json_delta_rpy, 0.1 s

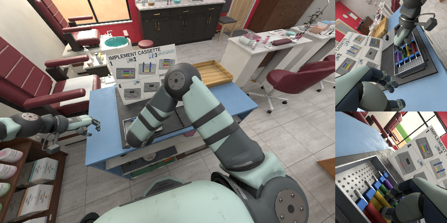R 449 38 35, 20 -1 -98, 97 10 20, 8, tips 12 29 105, 20 50 105, 5 50 105, -8 35 49. L 425 241 143, 0 0 -100, -58 82 0, 22, tips 12 -22 105, 20 -57 105, 6 -57 106, -8 -34 55. Base. Camera 125 -17 595, 57 -16 -81, -26 -96 0

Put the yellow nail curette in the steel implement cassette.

{"right": {"grip": 0.00}, "left": {"grip": 0.28}}
